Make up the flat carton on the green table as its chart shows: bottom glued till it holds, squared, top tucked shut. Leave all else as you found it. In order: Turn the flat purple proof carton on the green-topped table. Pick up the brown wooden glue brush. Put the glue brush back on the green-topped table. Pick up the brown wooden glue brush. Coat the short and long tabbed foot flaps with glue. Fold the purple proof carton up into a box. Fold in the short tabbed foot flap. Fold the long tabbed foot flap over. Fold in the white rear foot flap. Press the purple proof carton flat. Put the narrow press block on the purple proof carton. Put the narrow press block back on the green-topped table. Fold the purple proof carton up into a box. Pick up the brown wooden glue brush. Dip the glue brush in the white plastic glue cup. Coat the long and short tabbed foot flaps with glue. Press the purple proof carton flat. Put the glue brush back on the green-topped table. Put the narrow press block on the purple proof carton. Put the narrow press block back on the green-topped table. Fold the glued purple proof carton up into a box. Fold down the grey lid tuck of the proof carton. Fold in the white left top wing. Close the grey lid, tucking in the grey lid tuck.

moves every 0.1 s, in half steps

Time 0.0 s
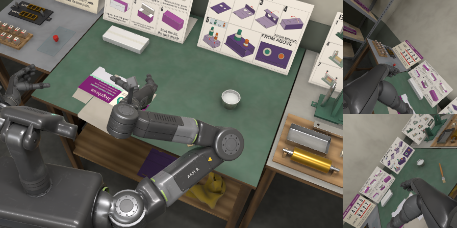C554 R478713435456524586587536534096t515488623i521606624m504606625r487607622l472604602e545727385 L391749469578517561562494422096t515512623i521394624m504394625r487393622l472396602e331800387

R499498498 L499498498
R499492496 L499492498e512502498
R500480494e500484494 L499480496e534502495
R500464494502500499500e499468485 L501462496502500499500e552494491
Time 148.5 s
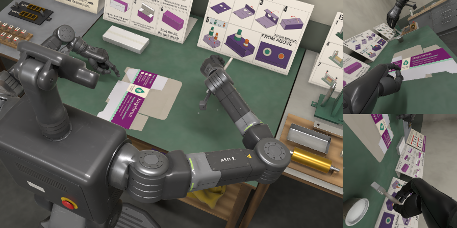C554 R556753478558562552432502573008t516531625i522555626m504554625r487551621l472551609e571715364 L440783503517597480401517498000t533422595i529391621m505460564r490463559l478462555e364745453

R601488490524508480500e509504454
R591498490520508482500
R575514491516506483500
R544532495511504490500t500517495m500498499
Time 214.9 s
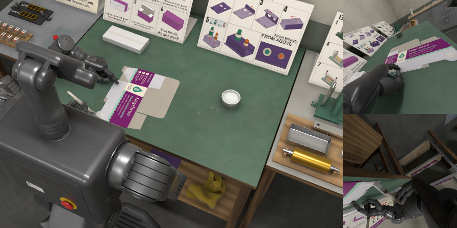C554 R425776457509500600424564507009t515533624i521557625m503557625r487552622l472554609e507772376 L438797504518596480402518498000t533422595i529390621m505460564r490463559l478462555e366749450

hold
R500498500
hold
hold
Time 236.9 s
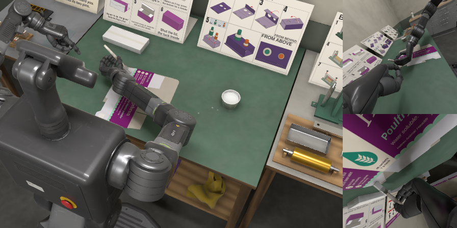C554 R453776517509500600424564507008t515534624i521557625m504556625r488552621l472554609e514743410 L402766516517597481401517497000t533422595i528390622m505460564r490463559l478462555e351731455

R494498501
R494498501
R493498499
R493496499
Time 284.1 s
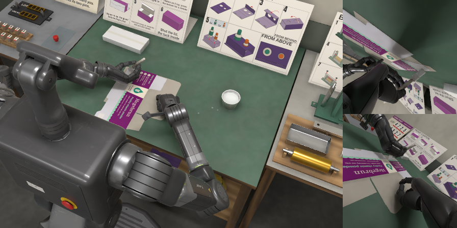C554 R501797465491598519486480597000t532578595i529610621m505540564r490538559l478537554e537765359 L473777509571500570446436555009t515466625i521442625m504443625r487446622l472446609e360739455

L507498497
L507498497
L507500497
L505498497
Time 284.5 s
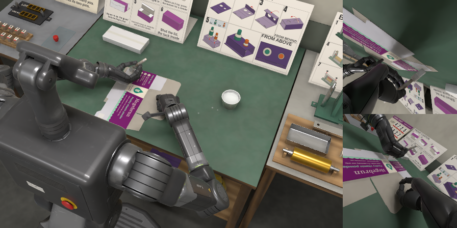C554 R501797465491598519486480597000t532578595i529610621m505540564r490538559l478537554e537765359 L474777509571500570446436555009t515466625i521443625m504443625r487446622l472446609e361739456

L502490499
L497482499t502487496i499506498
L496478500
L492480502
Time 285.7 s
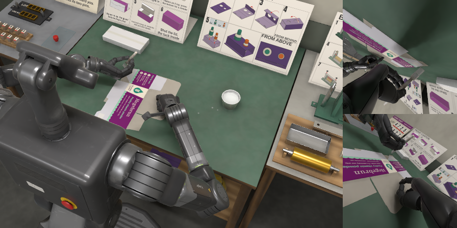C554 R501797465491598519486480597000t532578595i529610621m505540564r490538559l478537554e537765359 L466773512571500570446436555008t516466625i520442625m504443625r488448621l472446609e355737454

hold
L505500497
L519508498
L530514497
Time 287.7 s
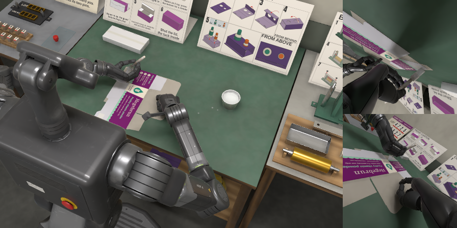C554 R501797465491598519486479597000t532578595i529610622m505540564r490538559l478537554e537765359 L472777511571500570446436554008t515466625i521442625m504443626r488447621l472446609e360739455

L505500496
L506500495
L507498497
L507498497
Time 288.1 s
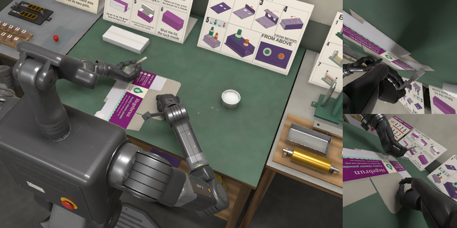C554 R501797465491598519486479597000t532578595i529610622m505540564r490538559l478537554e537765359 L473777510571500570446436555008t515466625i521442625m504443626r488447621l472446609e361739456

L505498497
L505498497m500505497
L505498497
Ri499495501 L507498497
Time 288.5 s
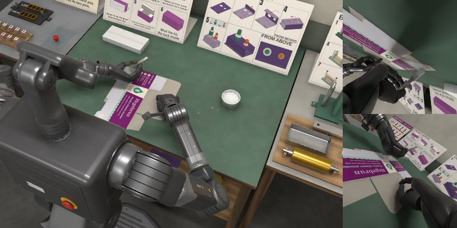C554 R501797465491598519486479597000t532578595i529610622m505540564r490538559l478537554e537765359 L474777510571500570446436554008t515466625i521442625m504443625r488447621l472446609e361739456

hold
L503490496
L499484498
Ri499494502 L496478500
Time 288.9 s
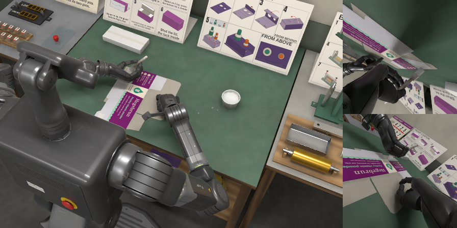C554 R501797465491598519486480597000t532578595i529610621m505540564r490538559l478537554e537765359 L474776510571500570446436555008t515466625i521442625m504443625r488448621l472446609e361738457

L493480503
L483484506t501487496r500499500
L474488510
L464494513
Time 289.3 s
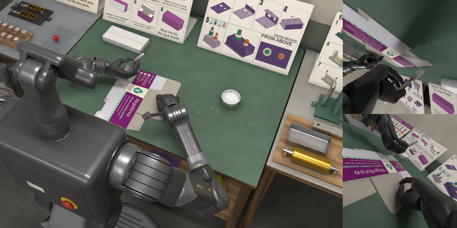C554 R501797465491598519486480597000t532578595i529610621m505540564r490538559l478537554e537765359 L471773512571500570446436555008t515466625i521442625m504443625r488447621l472446609e359737456

L464492513
Ri499493503 L475496508
L490496502
Ri499494503
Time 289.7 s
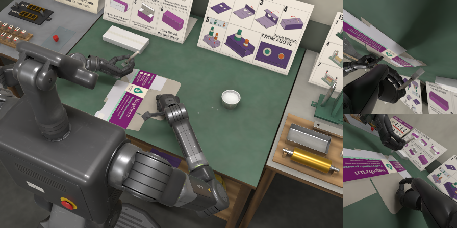C554 R501797465491598519486479597000t532578595i529609622m505540564r490538559l478537554e537765359 L466773513571500570446436555008t515466625i521442625m504443625r488447621l472446609e356737454

hold
hold
L478464495496502500500
L456434492489504501500e453450498
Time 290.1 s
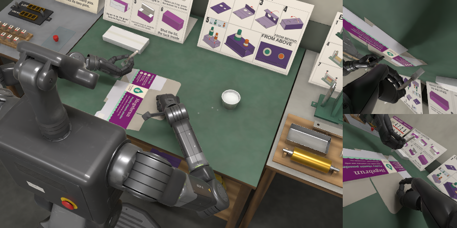C554 R501797465491598520486479597000t532578595i529609622m505540564r490538559l478537554e537765359 L464769513571501570446437556008t515466625i521442625m504443625r488447621l472446610e355736454

L441430493479506501500
Ri499494501 L445456491468510502500
L447474492461512501500
Ri499496501 L450478493461512501500
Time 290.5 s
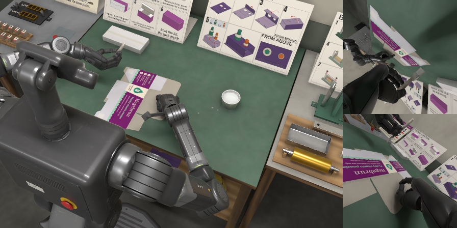C554 R501797465491598519486479597000t532578595i528609621m505540564r490538559l478537554e537765359 L454762511576516564451450571008t515466625i521442625m504443625r488447621l472446610e346728453

L453482494461512501500
L453484494461512501500
L453486494461512501500
Ri500495501 L453488494461510503500
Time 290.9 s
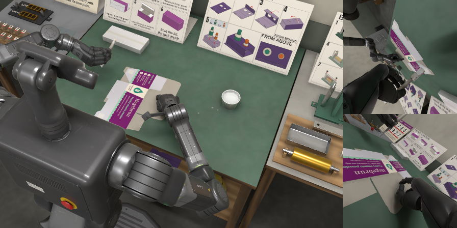C554 R501797465491598519486480597000t532578595i528610621m505540564r490538559l478537554e537765359 L444760509580532551457470585008t515466625i521442625m504443625r488447621l472446610e344726452

L455490495461510503500
L455492495461512503500e509504505
L457494494461512501500e513512505
Ri499494502 L459496493463510502500e516516506
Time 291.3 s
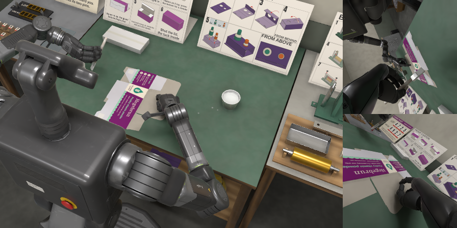C554 R501797465491598519486480597000t532578595i529610621m505540564r490538559l478537554e537765359 L436759508583544535464493593008t515466625i521442625m504443625r488447621l472446610e345726453

L473498495474506501500
L489498496
Ri500494503 Lm501506497r500499501
hold
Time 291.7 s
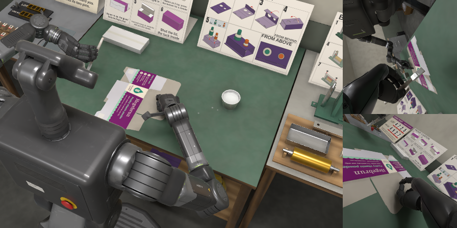C554 R501797465491598519486480597000t532578595i529609621m505540564r490538559l478537554e537765359 L433759507583547530466500594008t515466625i521442625m504443625r488446622l472446609e346727453

Ri500495502
L511500499509498500500i500506498m500505498r500502499
L529502501524494500500
L547504502537490498500
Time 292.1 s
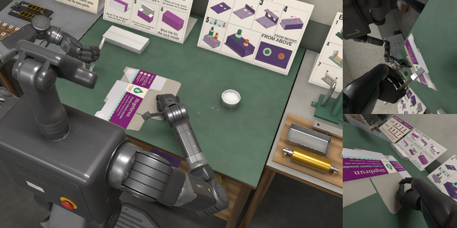C554 R501797465491598519486479597000t532578595i529609622m505540564r490538559l478537554e537765359 L436759508582544536464491593008t516466625i521442625m504444625r488447621l472446609e346727453

Ri499496502 L554502501541488498500
L555506500541488498500
L556508502541488498500
Ri499497501 L556512502541488498500
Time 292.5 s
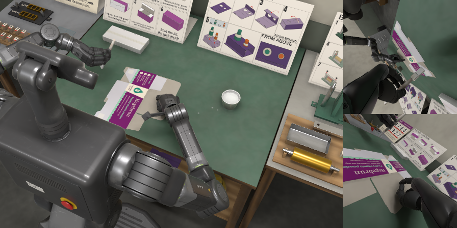C554 R501797465491598519486479597000t532578595i529610622m505540564r490538559l478537554e537765359 L447760509579530553457468584008t516466625i521442625m504444625r488447621l472446610e345730451

L557512504542488500500
Ri500497501 L556516502542488500500e512514501
L559518503543488497500e518516505
L559520503541488498500e522520505
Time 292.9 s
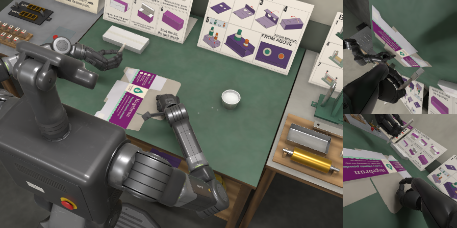C554 R501797465491598519486479597000t532578595i529610622m505540564r490538559l478537554e537765359 L457763510575513565450447568008t516466625i521442625m504444625r488447621l472446610e348733451

L559524503539488499500e530524508
L553530499530490499500e532526507
L544536495520494500500e530526503
Ri500497501 L532542493509498500500e527526501
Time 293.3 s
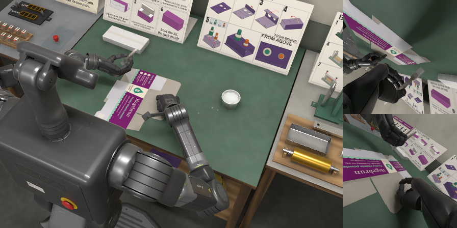C554 R501797465491598519486479597000t532578595i529610622m505540564r490538559l478537554e537765359 L466769510571500570446436555008t516466625i521442625m504444625r488447621l472446609e353738452

L527544492
L521540492
L511526495
Ri499496501 L504516498
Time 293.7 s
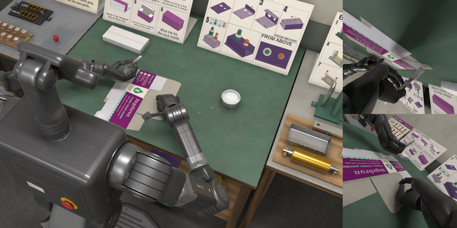C554 R502797465491598519486479597000t532578595i529610621m505540564r490538559l478537554e537765359 L470776509571500570446435554008t516466625i521442625m504444625r488447621l472446609e357742452

L500510500
L502508499
Ri499496501 L504504498
L505502497
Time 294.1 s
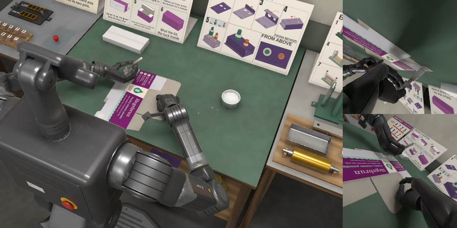C554 R501797465491598519486480597000t532578595i529610621m505540564r490538559l478537554e537765359 L470777509571500570446436554008t515466625i521442625m504443625r488447621l472446610e358743451

L507500497
Ri499495501 L507498497
Ri499495502 L509498496
Ri499494502 L508498494
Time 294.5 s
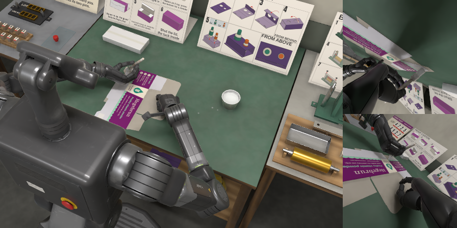C554 R501797465491598519486480597000t532578595i529610621m505540564r490538559l478537554e537765359 L471777509571500570446435554008t515466625i521442625m504443625r488447621l472446610e359743452

L508498494
L506498495
Ri499494502 L507500497
L507500497
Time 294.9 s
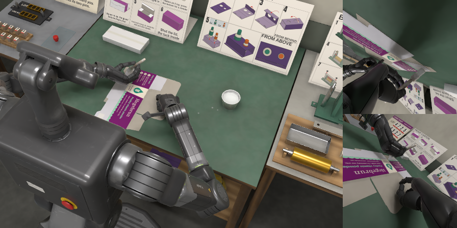C554 R501797465491598519486480597000t532578595i529610621m505540564r490538559l478537554e537765359 L472777508571500570446435554008t515466625i521442625m504443625r488447621l472446610e360743452

L507500497
L509498496
Ri499494503 L509498496
L509498496
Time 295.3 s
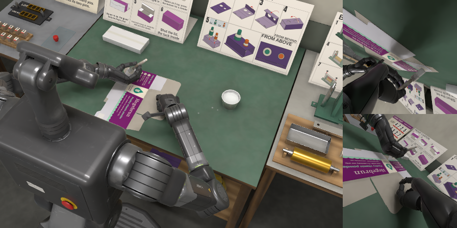C554 R501797465491598519486480597000t532578595i529610621m505540564r490538559l478537554e537765359 L474777508571500570446435554008t515466625i521442625m504443625r488447621l472446610e361744452

L506498495
Ri500495502 L506498495t502486495i499506498m501506497r500500501
L507498497
L505496497
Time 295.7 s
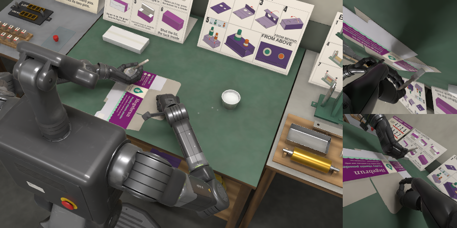C554 R501797465491598519486479597000t532578595i529609622m505540564r490538559l478537554e537765359 L475777507571500570446435554008t515466624i521442625m505443625r487447622l472446610e361744452

Ri499496501 L502490499
L498484501
L496482502
L493486503t500487496r500501499
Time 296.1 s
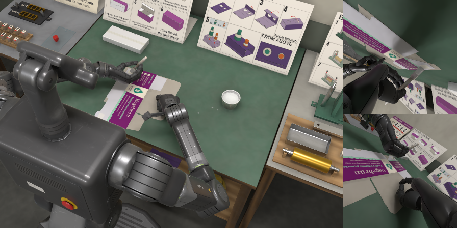C554 R501797465491598519486479597000t532578595i529610621m505540564r490538559l478537554e537765359 L475775507571500570446435554008t516465624i521441625m505443625r487447622l472446610e361743453

L486490509
L481496516
L478500519
L481504516
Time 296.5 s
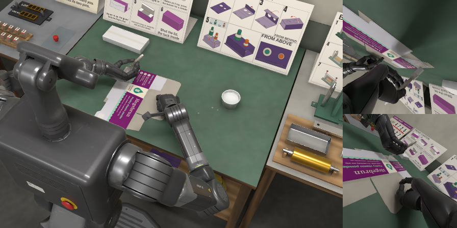C554 R501797465491598519486479597000t532578595i529610621m505540564r490538559l478537554e537765359 L471775510571500570446436555008t516466624i521441625m505443625r487448621l472446610e359742453

L488508508
L496510502
L502512499e504502498
L504508498e503500501
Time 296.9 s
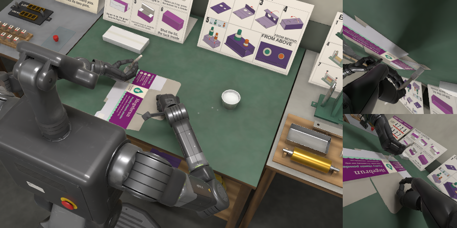C554 R501797465491598519486480597000t532578595i529610621m505540564r490538559l478537554e537765359 L470776511571500570446436554008t516466624i521442625m505443625r487448621l472446610e359743452

L505504497e504500503
L506504495e503502501
L505500497e503500501
L507500497e504500503
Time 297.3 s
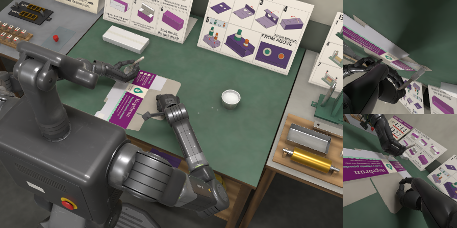C554 R501797465491598519486480597000t532578595i529610621m505540564r490538559l478537554e537765359 L471777511571500570446435554008t515466624i520442625m505443625r487447621l472446610e360743452

Ri500496502 L507498497e505500502
L509498496r500502499e505500502
L509498496e505500502
Ri500497501 L507500497e504500503
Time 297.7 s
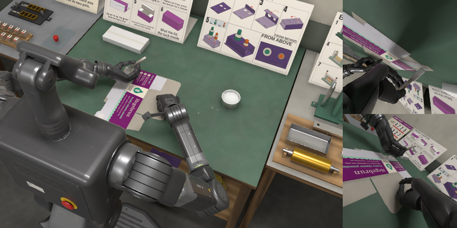C554 R501797465491598519486479597000t532578595i529610622m505540564r490538559l478537554e537765359 L472777510571500570446435554008t515466624i521442625m505443625r487448621l472446610e360743453

L507498497
L507496497
L509498496
L509500496
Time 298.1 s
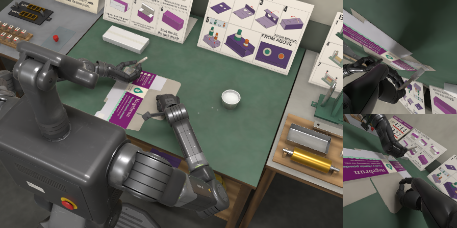C554 R502797465491598519486479597000t532578595i529610622m505540564r490538559l478537554e537765359 L474777510571500570446436554008t515466624i521442625m505443625r487449621l472446610e361743453

L507500497
Ri499496501 L507500497
L507498497
L507498497
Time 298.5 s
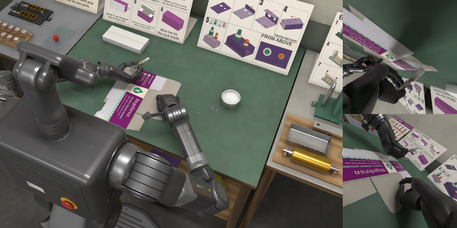C554 R501797465491598519486480597000t532578595i529610621m505540564r490538559l478537554e537765359 L475777509571500570446435554008t515466624i521442625m505443625r487448621l472446610e362743453

Ri499496501 L507498497
L505496496
L501490497
L497484499t502486496i500505499m499505498
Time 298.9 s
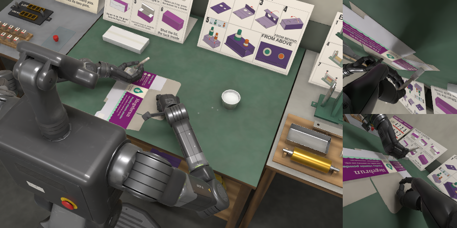C554 R501797465491598519486480597000t532578595i529610621m505540564r490538559l478537554e537765359 L476777509571500570446435554008t515466624i521442625m505443625r487449621l472446610e362743454

L498480501
Ri499495502 L480470505
L452454512t501488496i500508497
L425442515496502500500
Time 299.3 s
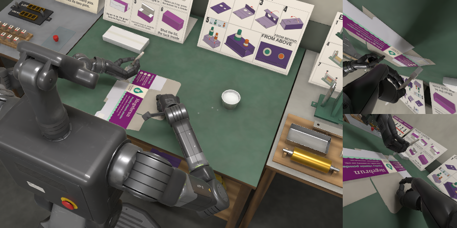C554 R501797465491598519486480597000t532578595i529610621m505540564r490538559l478537554e537765359 L470770510571500570446436555008t516465624i521441626m504443625r487449621l472446610e359740454

L417440511487504500500
L424452503476506500500
L437464499470508501500
L448474494465512501500
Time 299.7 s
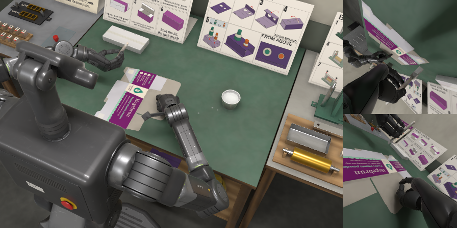C554 R501797465491598519486480597000t532578595i528610621m505540564r490538559l478537554e537765359 L456762511574512566449445566008t516465624i521441625m504444625r487449621l472446610e348733451

L453480494462512500500
Ri500496502 L463486493470510501500
hold
L496498497494502501500
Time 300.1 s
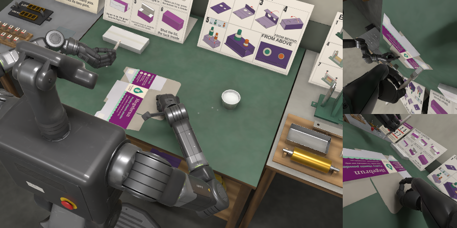C554 R501797465491598519486480597000t532578595i529610622m505540564r490538559l478537554e537765359 L450760510577522559454457577008t516465624i521441625m504444625r487449621l472446610e345730451

R501504497
Lt499488496i499508497m501505498
Ri500496501 L498498501498500501500
L484494499487504502500
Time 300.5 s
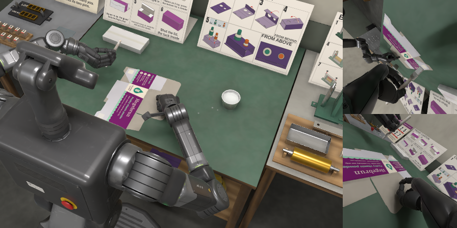C554 R501797465491598519486479597000t532578595i529610621m505540564r490538559l478537554e537765359 L450761510577524559454458578008t516465624i521441625m504444625r487449621l472446610e345730451

L467490496474508501500
L457488494465510501500e493480503
L455488495462510500500
L457490494463510502500
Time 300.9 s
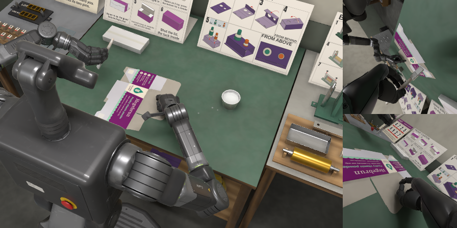C554 R501797465491598519486480597000t532578595i529610621m505540564r490538559l478537554e537765359 L442759509581536547459476588008t515465624i520441625m504444625r487449621l472446610e344727451

L456492492461512503500
L457494494463512502500
L460494495465510501500
L476498496476506500500
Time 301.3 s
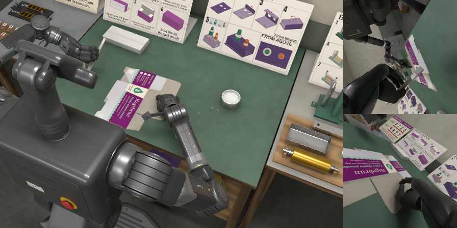C554 R501797465491598519486480597000t532578595i529610621m505540564r490538559l478537554e537765359 L433759507583546532466498594008t515465624i520441625m504444625r487449621l472446610e345726453

L491496495
Ri499496501
hold
hold
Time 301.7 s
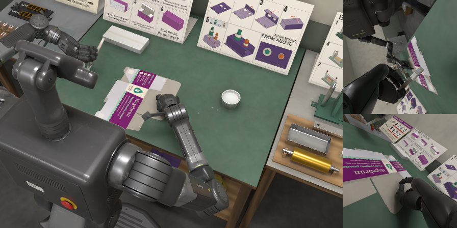C554 R501797465491598519486480597000t532578595i529610621m505540564r490538559l478537554e537765359 L433759507583547530466500594008t515465624i520441625m504444625r487449621l472446610e346727453

Le504512498
Le509524496
Ri500495502 Le512534492
L502498499e515538490
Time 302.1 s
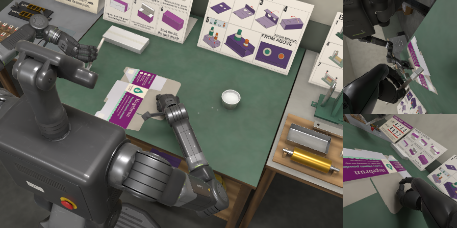C554 R501797465491598519486480597000t532578595i529610621m505540564r490538559l478537554e537765359 L433759507583547530466500594008t515465624i520441625m504444625r487449621l472446609e347730452

Le518540491
Le520538491
Ri500496502 L501500493503498501500e513536485
L505500464515496499500e476526463
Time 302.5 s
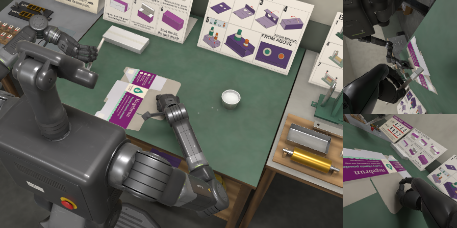C554 R501797465491598519486480597000t532578595i529610622m505540564r490538559l478537554e537765359 L433759506583546531466499594008t515465624i520441625m504444625r487449621l472446610e350737450

L509500436529492500500
L509500416538490500500
L509502412539488499500
L512504413539490497500
